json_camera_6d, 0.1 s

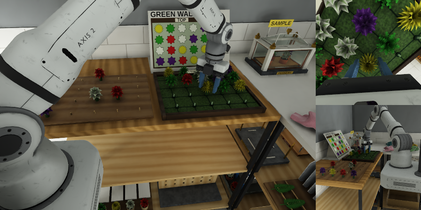R 206 -74 805, -2 78 63, 79 40 -47, 52. Base. Camera 499, 2 -78 -62
{"arm": {"position": [0.206, -0.074, 0.805], "rotation": [0.617, -0.485, 0.620, 0.787, 0.396, -0.473], "gripper": 0.052}, "base": [0.000, 0.000, 0.000]}

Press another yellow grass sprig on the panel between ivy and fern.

{"arm": {"position": [0.205, -0.077, 0.804], "rotation": [0.617, -0.485, 0.620, 0.787, 0.390, -0.478], "gripper": 0.068}, "base": [0.000, 0.000, 0.000]}
